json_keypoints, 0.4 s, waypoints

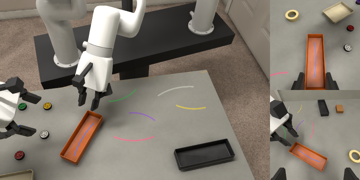R 500 -448 223, 17 71 -68, 97 -24 0, 89. L 437 -298 132, 44 -41 -80, -67 -74 1, 36. Camera 905 -312 782, -57 20 -80, 33 95 0
{"right": {"points": [478.8, -533.3, 305.2, 446.8, -435.0, 223.5, 552.2, -460.8, 223.4]}, "left": {"points": [383.5, -248.9, 227.3, 418.0, -318.8, 131.9, 455.4, -277.7, 131.6]}}

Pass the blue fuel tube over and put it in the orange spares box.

{"right": {"points": [478.6, -533.1, 305.3, 446.7, -434.9, 223.5, 552.1, -460.7, 223.5]}, "left": {"points": [375.9, -244.6, 234.3, 392.8, -333.5, 138.5, 466.1, -253.0, 138.6]}}
